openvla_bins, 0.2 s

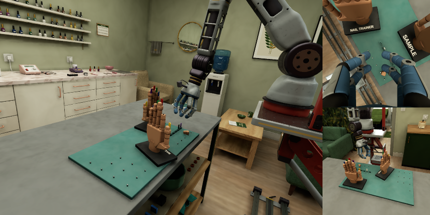R 99 27 823, -37 92 12, -49 -30 82, 25, tips 18 -21 147, 18 20 147, -18 20 147, -18 -20 146. Camera 412, 9 -95 -30

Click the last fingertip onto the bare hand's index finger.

132 139 149 125 155 136 50 128 128 128 128 128 128 128 128 128 128 128 128
